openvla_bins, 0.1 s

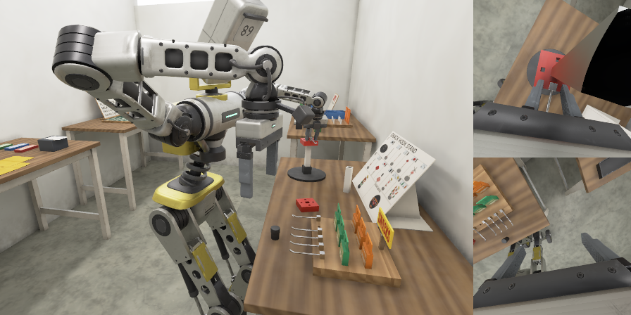R 45 42 539, 1 95 31, -46 28 -84, 110. L 373 -97 1399, -1 79 61, 100 -2 5, 34. Base. Camera 1277, -1 -95 -31

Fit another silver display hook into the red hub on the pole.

128 128 128 128 128 128 255 128 127 127 128 128 128 78 128 128 128
